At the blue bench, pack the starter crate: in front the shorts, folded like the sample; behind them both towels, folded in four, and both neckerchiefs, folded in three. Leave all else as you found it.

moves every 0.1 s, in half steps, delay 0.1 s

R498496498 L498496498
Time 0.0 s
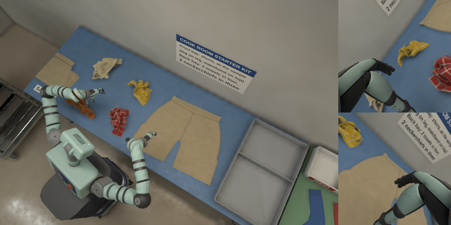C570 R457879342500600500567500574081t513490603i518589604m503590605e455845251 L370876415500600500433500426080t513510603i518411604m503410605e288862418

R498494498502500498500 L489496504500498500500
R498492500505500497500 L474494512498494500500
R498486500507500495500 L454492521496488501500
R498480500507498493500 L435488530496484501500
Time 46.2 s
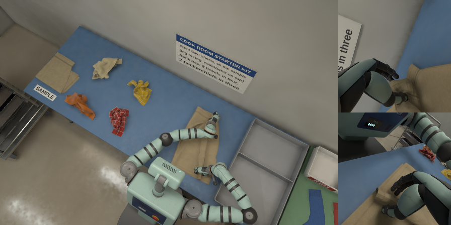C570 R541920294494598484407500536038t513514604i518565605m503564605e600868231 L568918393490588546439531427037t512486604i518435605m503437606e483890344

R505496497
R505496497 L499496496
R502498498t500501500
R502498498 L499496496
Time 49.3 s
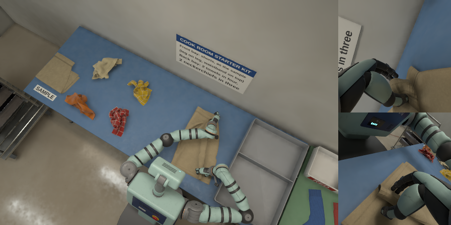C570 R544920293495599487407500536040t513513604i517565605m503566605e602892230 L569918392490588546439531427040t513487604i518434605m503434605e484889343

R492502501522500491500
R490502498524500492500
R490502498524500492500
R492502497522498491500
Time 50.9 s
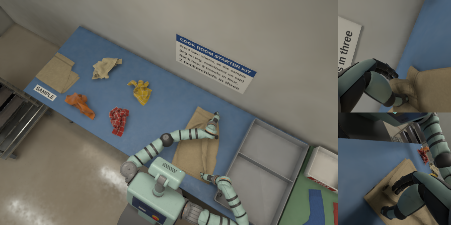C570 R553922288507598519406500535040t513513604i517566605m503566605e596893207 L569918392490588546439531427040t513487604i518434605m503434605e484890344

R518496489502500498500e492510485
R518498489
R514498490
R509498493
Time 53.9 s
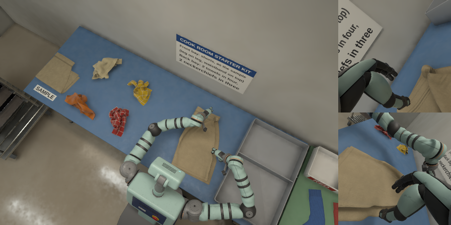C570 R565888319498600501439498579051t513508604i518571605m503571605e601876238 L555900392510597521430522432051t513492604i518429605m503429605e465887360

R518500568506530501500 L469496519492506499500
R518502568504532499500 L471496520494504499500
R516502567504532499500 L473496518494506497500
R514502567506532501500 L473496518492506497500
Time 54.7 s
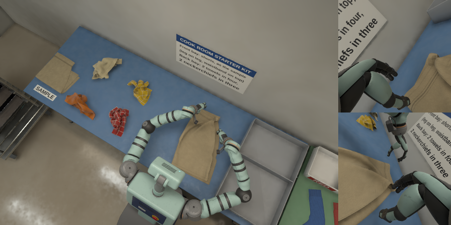C570 R572890350498600506480494598051t513508604i518571605m503571605e598878259 L544900401513599511426517436051t513492604i518429605m503429605e454889366

R508514564506522499500 L484500510
R508518564506522499500 L486500510500502502500
R508522564506524499500 L486502510
R506524564506524499500 L486502510498502502500
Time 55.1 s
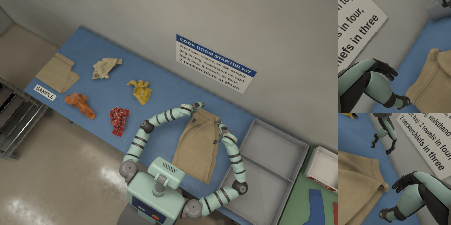C570 R574894364499600509497491600051t513508604i518571605m503571605e594879269 L541900403512599510424516436051t513492604i518429605m503429605e452889366

R504526563506522499500 L486502510
R505526561506522499500 L488502510
R502520549506518499500 L493502507500502500500
R501514535504512499500 L495500503
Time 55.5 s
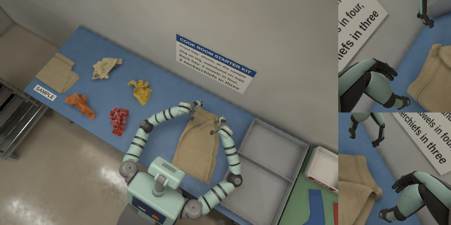C570 R576900378501599512514488598051t513508604i518571605m503571605e588882280 L539902406511599509424514437051t513492604i518429605m503429605e451890367

R501508516502508498500
hold
R498496498502500500500
hold
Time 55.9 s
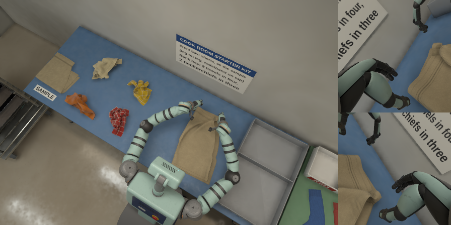C570 R576902382503599513519487597051t513508604i518571605m503571605e585883284 L539902406511599509423514437051t513492604i518429605m503429605e450890367

hold
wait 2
R501496496 L501496496
hold
hold
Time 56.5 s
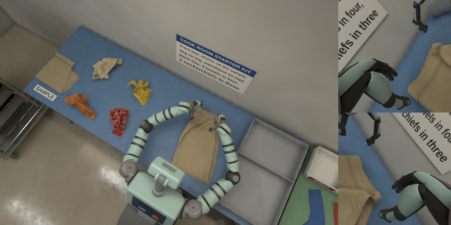C570 R576902382502599513519486597051t513508604i518571605m503571605e586883283 L539902406511599509423514437051t513492604i518429605m503429605e451890367

hold
R493506509498500500500t500503500i500499500 L502506502498500502500t500498500
R486516522496498499500t501511500i500494500m500497500 L505516505497502504500t501489499i500506499m500504499
R480524535494498501500t500503500i500498500m500498500 L511524508497502506500t500497500i500502500m500502500
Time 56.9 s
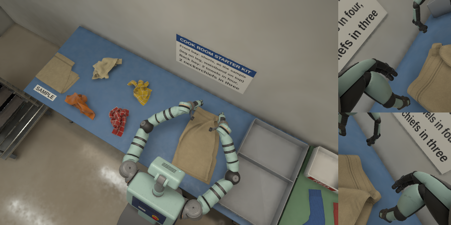C570 R576903383502599513519487597051t513508604i518571605m503571605e585883284 L540903407511599508423513437050t513492604i518429605m503429605e452890366

R477530543494498501500t500509500i500494500m500496500 L515530510495502507500t500492500i500505500m500503500
R477530541492498501500t499497500i500501500m500498500 L513530508495502507500t500503500i500500501m500501500
R478530537492498501500m500499500 L511530506495502505500
R481528529492498501500i500502500 L509528505495502505500t500504500i500499500
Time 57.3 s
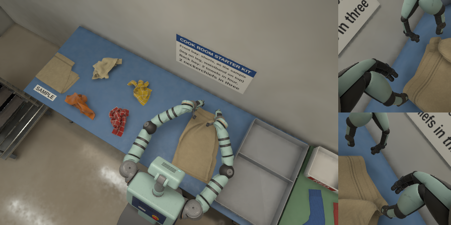C570 R572910392501600507517493598039t513515604i517566605m503568605e576884294 L543910409506600504422507438040t513485604i518433605m503432605e457890364

R486526522494498501500t500498500 L507526505495502507500
R490526513494498501500 L504524501497502506500
R493524505494498501500 L500524498497502506500
R494520499 L498522498
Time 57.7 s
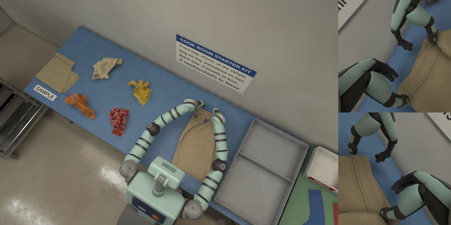C570 R569918398499600500515500599044t512511604i518568605m503568605e565885302 L545917411500600500420500440044t513489604i518432605m503433605e463890361

R496520497498500500500 L498520498500500502500
R498518498498498500500 L498520498498502502500
R496516497498498500500 L499518496498502502500
R497512495498498500500 L497512495
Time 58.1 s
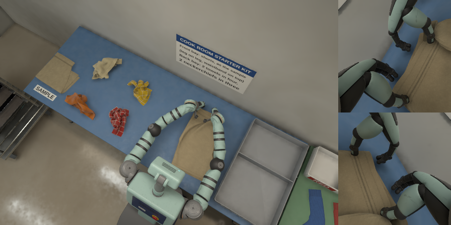C570 R568922398499600498514502599044t512511604i518568605m503568605e564886302 L545922411499600498420498441044t513489604i518432605m503433605e464891360

R499508496498500500500 L497506495500500502500
R497504495
L498502498
hold
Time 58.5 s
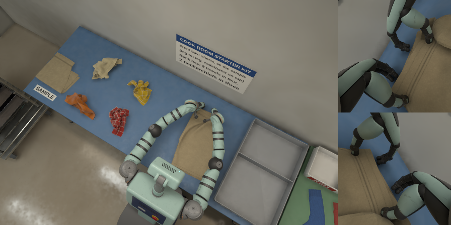C570 R568924398499600496514504599043t512512604i518568605m503568605e562887303 L545924411497600498419496441044t512489604i518432605m503433605e465891360

Rt501498501 L498502498
Rt501502500i500497500m500497500 Lt500497500i500503500m500502500
Rt501505500i500495500m500495500 L496502497t500495500i500505500m500505500
Ri500495500 Li500505500
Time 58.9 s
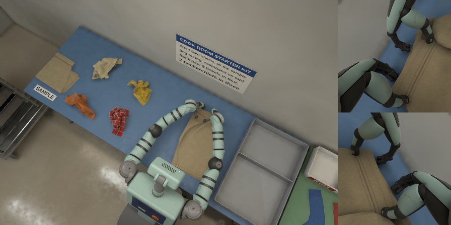C570 R568924398499600496514504599041t512513604i517567605m503566605e562887304 L545924411497600498419496441042t512489604i518433605m503434605e466891359

Ri500495500m500495500 Lt500495500i500505500m500505500
Rt501504500i500495500m500495500 Li500506500m500505500
Ri500495500m500495500 Lt500495500i500506500m500505500
Rt501500500i500495500m500495500 Li500506500m500505500
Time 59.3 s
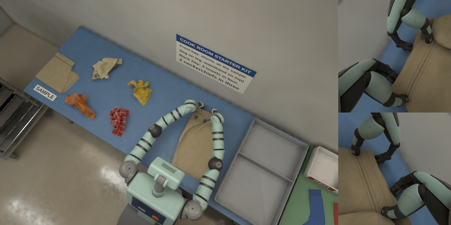C570 R568924398499600496514504599034t512514604i517560605m503560605e562887303 L545924410497600498419496441034t512487604i518440606m503440605e465891360

Ri500494500m500495500 Li500506500m500505500
Ri500494500m500495500 Lt500495500i500506500m500505500
Ri500494500m500495500 Lt500494500i500506500m500505500
Ri500494500m500495500 Li500506500m500505500
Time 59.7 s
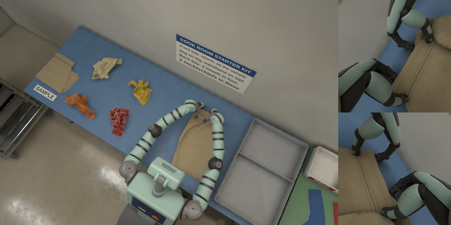C570 R568924398499600496514504599029t512513604i517554606m503554605e561887304 L545924411497600498420496441027t512486605i518447606m503446605e465891360

Ri500493499m500495500 Lt500498500i500506500m500505500
Ri500493499m500495500 Li500507500m500505500
Ri500493500m500495500 Li500507500m500505500
Ri500495500m500495500 Li500507499m500505500
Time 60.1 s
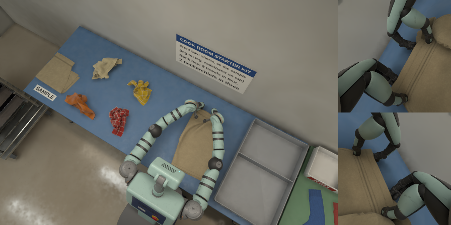C570 R568924398499600496514504599023t512513604i518548605m503549606e561887304 L545924411497600498420496441020t512486605i518454606m503452605e466891360

Ri500494499m500494499 Li500507498m500505500
Ri500493498m500494499 Lm500505500
Rm500494499 Li500503499m500505500
Ri500496499m500495500 Lm500505500
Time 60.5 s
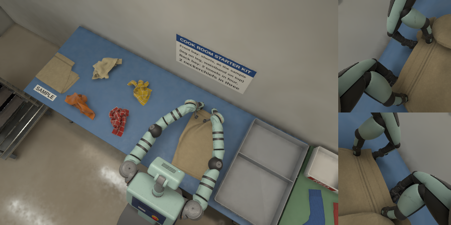C570 R568924398499600496514504599018t512512604i518542605m503543605e562887304 L545924411497600498419496441014t512486605i518461605m503458605e465891360

Rt501504500i500499500m500498500 Lt502481497i498509496m501504498
Rt502518497i499493497m501496497 Lt503468491i497517491m501507495
Rt503532492i498484492m501492495 Lt505459483i497521486m501510492
Rt504539485i497478487m501488493 Lt504465484m501509494
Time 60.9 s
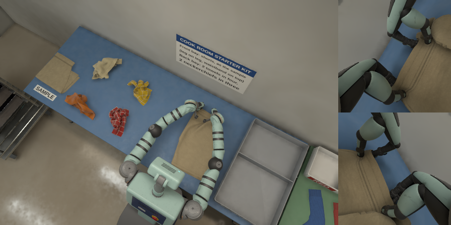C570 R568924398499600496514504599008t513518604i517538604m504539604e562887304 L545924411497600498419496441001t513478604i516466603m504463603e465891360

R501504496t504533486
R501504494t504533485i497480487m501488494 Lt504466484m501508496
Rt504533485 L497504495t504466484i497519487
Rt504534485 Lm501508496
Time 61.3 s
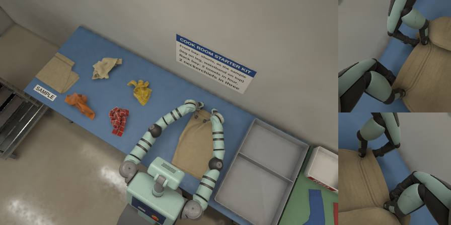C570 R568924398499600496514504599001t513523603i517537604m504538604e562887303 L545924411497600498419496441000t513476604i517464603m504465603e465891360

R499504494t504535484 Lt504465484m501509495
hold
L496504497
hold
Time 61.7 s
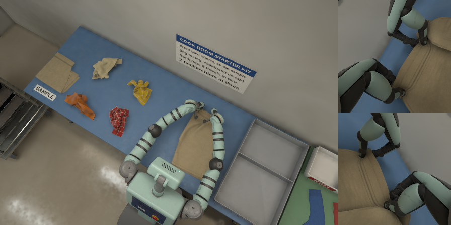C570 R568924398500600497514503599001t513524604i518537604m504538605e563887303 L545924410497600498419496441000t513476604i517463603m504465603e465892360

R499504494 L495504495
hold
hold
R501504494
L496504497
